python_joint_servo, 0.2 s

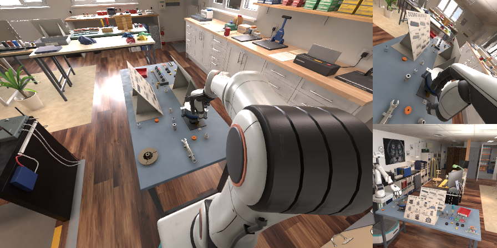R joints 24 -7 122 11 36 -42, 545 -155 170, 0 -2 -100, 99 -10 0, 38, tips 21 36 176, 34 96 178, 9 96 178, -14 57 94, -30 56 84. Torso joints 460. Base. Head -22 45. Camera 16 125 689, 66 -27 -71, -37 -93 0
arm.servo_j([0.425, -0.127, 2.127, 0.194, 0.628, -0.736])
arm.gripper.move(0.038)
arm.move_thumb(0.021, 0.036, 0.176)
arm.move_index(0.034, 0.096, 0.178)
arm.move_middle(0.009, 0.096, 0.178)
arm.move_ring(-0.014, 0.057, 0.094)
arm.move_little(-0.030, 0.056, 0.084)
torso.move(0.460)
base.move(0.000, 0.000, 0.000)
head.move(-0.384, 0.782)

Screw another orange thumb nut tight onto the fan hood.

arm.servo_j([0.480, -0.101, 2.182, 0.431, 0.660, -1.139])
